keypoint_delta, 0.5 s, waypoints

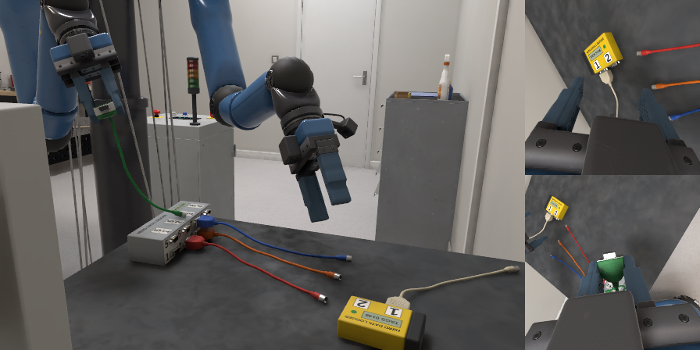R -249 79 683, 41 78 -48, -91 29 -30, 30. L 99 209 604, 24 79 -56, -23 61 76, 73. Base. Camera 346, 0 26 97, 100 -1 0

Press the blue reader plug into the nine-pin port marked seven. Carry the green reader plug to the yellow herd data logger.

R493503501473508492527489508 L501503494501498496498497497 B500500500
